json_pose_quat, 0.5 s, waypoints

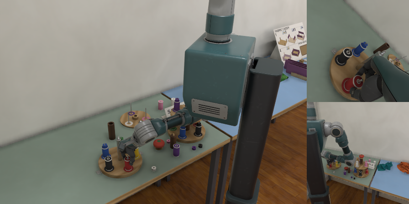R 381 -10 64, -1 1 -100, 92 -38 -1, 14, tips 15 26 124, 15 66 126, 6 45 63, -10 42 56, -22 42 51. Base. Camera -110 793 885, 36 -79 -50, -91 -41 -1
{"arm": {"position": [0.381, -0.010, 0.064], "rotation": [0.005, -0.831, -0.557, 0.001], "gripper": 0.014, "thumb": [0.015, 0.026, 0.124], "index": [0.015, 0.066, 0.126], "middle": [0.006, 0.045, 0.063], "ring": [-0.010, 0.042, 0.056], "little": [-0.022, 0.042, 0.051]}, "base": [0.000, 0.000, 0.000]}

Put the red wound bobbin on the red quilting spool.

{"arm": {"rotation": [0.005, -0.831, -0.556, 0.001], "gripper": 0.025, "thumb": [0.015, 0.019, 0.124], "index": [0.015, 0.074, 0.126], "middle": [0.006, 0.043, 0.070], "ring": [-0.010, 0.041, 0.060], "little": [-0.021, 0.039, 0.054]}}
